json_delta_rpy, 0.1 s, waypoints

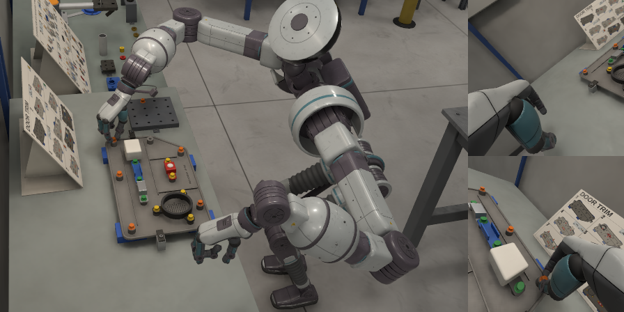R 784 1 72, 1 0 -100, 82 57 0, 0, tips 22 42 153, 24 71 155, 9 55 83. L 517 665 194, 1 -1 -100, -100 2 -1, 29, tips 22 -24 153, 22 -92 155, 9 -54 92. Base. Camera 717 1616 1348, -17 -75 -64, -98 14 10

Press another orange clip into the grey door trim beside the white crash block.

{"right": {"position": {"x": -0.3, "y": -2.0, "z": -14.0}, "rotation": {"roll": 0.1, "pitch": 0.3, "yaw": -0.1}, "thumb": {"thumb_x": 2.0, "thumb_y": 23.0, "thumb_z": -8.0}, "index": {"index_x": 4.0, "index_y": -24.0, "index_z": -9.0}, "middle": {"middle_x": 0.0, "middle_y": 1.0, "middle_z": -4.2}}, "left": {"position": {"x": 0.4, "y": -0.5, "z": -0.9}, "thumb": {"thumb_x": -0.3, "thumb_y": 0.3, "thumb_z": 0.0}, "index": {"index_x": 0.0, "index_y": 0.4, "index_z": -0.7}, "middle": {"middle_x": 0.0, "middle_y": -0.1, "middle_z": 0.2}}, "base": {"forward": 0.5, "left": 0.0, "turn_left": 0.0}}
